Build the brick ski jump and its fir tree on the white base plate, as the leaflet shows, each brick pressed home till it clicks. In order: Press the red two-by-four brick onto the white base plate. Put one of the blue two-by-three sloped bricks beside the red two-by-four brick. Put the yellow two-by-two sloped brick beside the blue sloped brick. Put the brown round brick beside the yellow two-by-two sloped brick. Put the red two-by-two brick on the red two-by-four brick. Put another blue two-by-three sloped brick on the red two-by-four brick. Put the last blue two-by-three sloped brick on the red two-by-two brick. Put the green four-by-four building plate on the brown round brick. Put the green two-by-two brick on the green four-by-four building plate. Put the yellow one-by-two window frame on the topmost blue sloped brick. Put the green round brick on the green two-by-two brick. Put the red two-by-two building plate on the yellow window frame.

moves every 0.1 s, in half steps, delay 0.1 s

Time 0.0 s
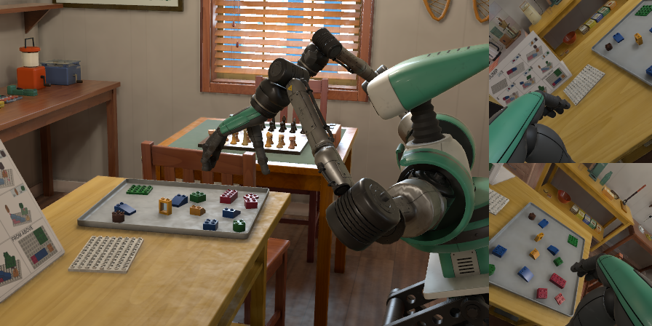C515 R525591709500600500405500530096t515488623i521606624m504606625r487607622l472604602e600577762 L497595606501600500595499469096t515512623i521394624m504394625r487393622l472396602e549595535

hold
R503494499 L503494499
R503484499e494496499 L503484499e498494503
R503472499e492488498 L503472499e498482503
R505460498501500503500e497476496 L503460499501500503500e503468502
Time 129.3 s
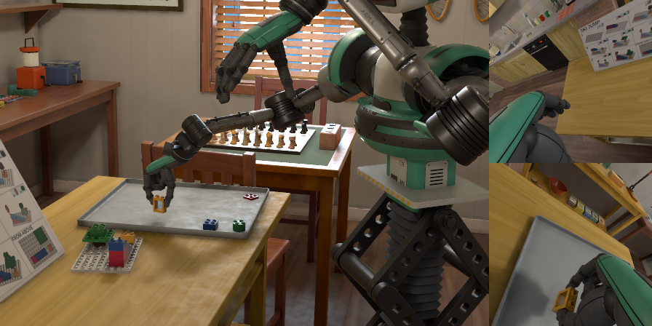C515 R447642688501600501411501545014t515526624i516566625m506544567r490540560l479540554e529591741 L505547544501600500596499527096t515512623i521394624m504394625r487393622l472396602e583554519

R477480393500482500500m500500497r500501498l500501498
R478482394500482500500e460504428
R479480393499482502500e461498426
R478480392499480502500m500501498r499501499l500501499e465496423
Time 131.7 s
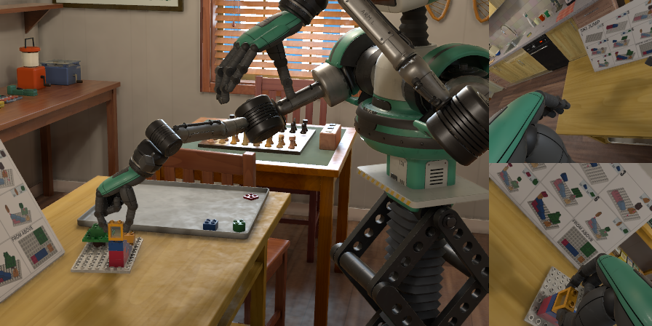C515 R432632614500600502400500504015t516526624i516566625m506545562r490543556l478542551e509586681 L505547544501600500596499527096t515512623i521394624m504394625r487393622l472396602e584553519

hold
hold
R499508502
R501514503
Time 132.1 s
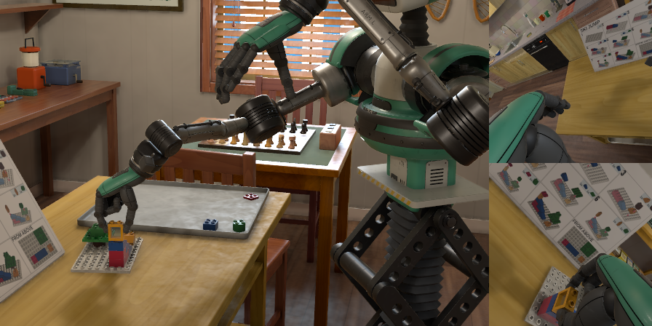C515 R432632614500600502400500504015t516525624i516566625m506545562r490543556l478542551e509586681 L505547544501600500596499527096t515512623i521394624m504394625r487393622l472396602e584553519

R501518503
R500522504
hold
Rt504523493i502479493
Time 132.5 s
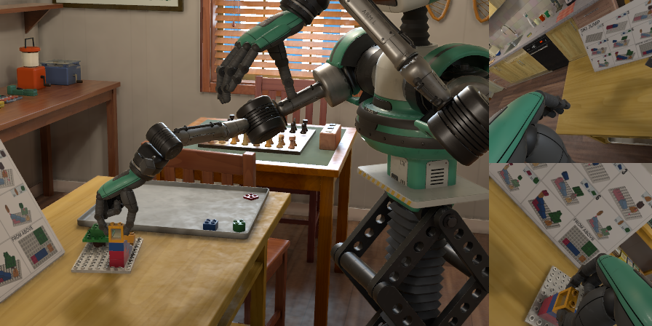C515 R433633614500600502400499504015t515525624i516566625m506545562r490543556l478542551e510586681 L505547544501600500596499527096t515512623i521394624m504394625r487393622l472396602e584553519

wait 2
R501512503t502512497i502489497
R501508503t501500500i501500500
R499506502t501499500i501501500
R499504502t500498500i500501500
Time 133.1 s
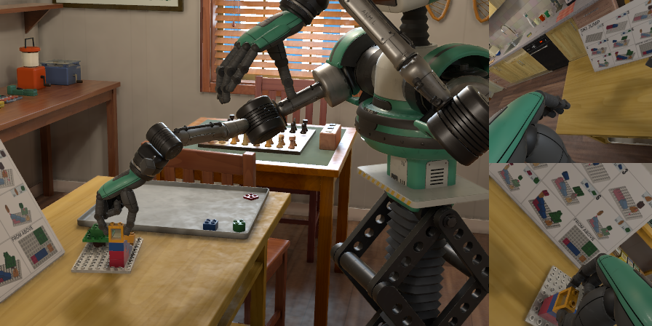C515 R433634614500600502400500504018t516524624i516568625m506545562r490543556l478542551e510586681 L505547544501600500596499527096t515512623i521394624m504394625r487393622l472396602e584553519

R500498500t500498500i500501500
R502494501t499500500
R500484500t500495500i500506500m500499502r500499502l500499501
R500474500t500495500i500507500m500499506r500498504l500498504
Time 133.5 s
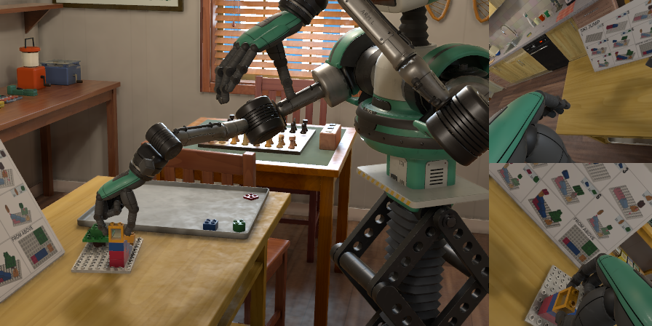C515 R433633614500600502400500504020t515522624i516569625m506545562r490543556l478542551e510586681 L504547544501600500596499527096t515512623i521394624m504394625r487393622l472396602e584553519

R500458500i499506500r500497505l501497504
R499446502m500500506r500499506l501499505
R503438504500498500500i500502500m500500506
R512442511500494500500i500501500m500500505r500501503l500500503
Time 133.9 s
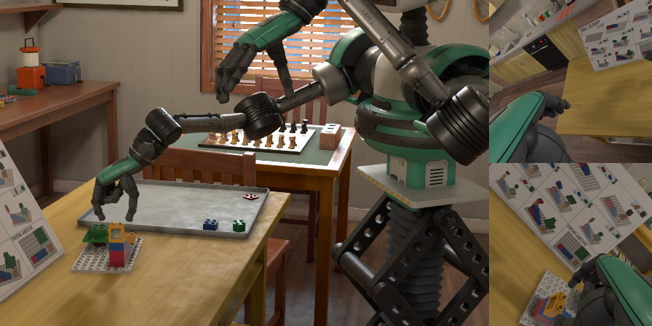C515 R432624614500600502400500504027t515517624i515576625m506544570r490540563l479539556e508584681 L504547544501600500596499527096t515512623i521394624m504394625r487393622l472396602e584553519

R537464532500484500500r500500502e494510568
R563492555500472500500l500500502
R575518571501464498500m500500501r500499501
R578530573499462497500
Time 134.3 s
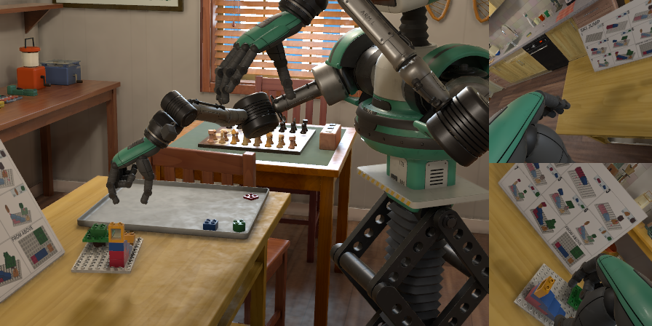C515 R442618622499600502401499489028t515517624i515577625m506544574r490541565l478539559e508586695 L504547544501600501596499527096t515512623i521394624m504394625r487393622l472396602e584554519

R579536571499462497500r500500501
R580538570499462497500
R579536569499460497500e551500615
R579536569499460497500e553484611
